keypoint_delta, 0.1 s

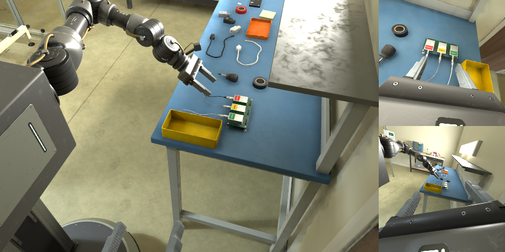R -73 503 211, 23 7 97, 88 -43 -18, 110. L 75 738 859, 76 60 -23, -29 0 -96, 70. Camera 1654, 0 75 67, 100 0 0

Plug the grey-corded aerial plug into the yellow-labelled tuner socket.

done
